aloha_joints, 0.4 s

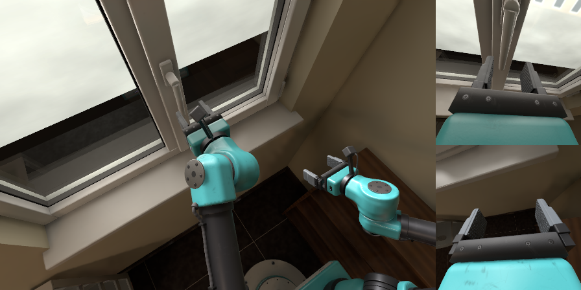R joints -23 -10 136 -85 30 -94, 476 -211 1258, 81 1 -59, -3 -100 -6, 94. L joints -25 22 60 117 -31 43, 724 101 1497, 99 0 -12, 0 -100 0, 52. Camera 408 215 1957, 40 -24 -88, -52 -85 -1
[-0.436, 0.391, 1.048, 2.041, -0.537, 0.742, 0.55, -0.398, -0.167, 2.373, -1.478, 0.517, -1.648, 1.00]

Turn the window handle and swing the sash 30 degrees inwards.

[-0.377, 0.479, 0.937, 2.126, -0.491, 0.655, 0.38, -0.398, -0.167, 2.373, -1.478, 0.517, -1.648, 1.00]
